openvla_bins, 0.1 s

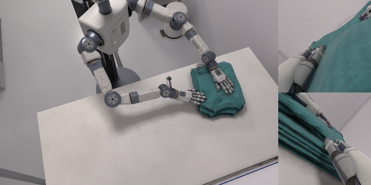R 338 49 1454, 45 45 77, 89 -14 -44, 32, tips 56 104 74, 27 145 95, 4 156 99, -18 147 95, -40 123 85. L 536 -27 1481, 24 74 63, -42 -50 75, 30, tips 56 -104 74, 27 -144 96, 5 -155 100, -17 -146 97, -40 -123 85. Base. Camera 1333, -4 -46 -89

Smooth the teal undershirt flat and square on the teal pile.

128 128 128 128 128 128 41 128 128 128 128 128 128 128 127 128 128 128 128 128 128 128 128 128 128 128 128 128 41 128 128 128 128 128 128 128 128 128 128 128 127 128 128 128 128 128 128
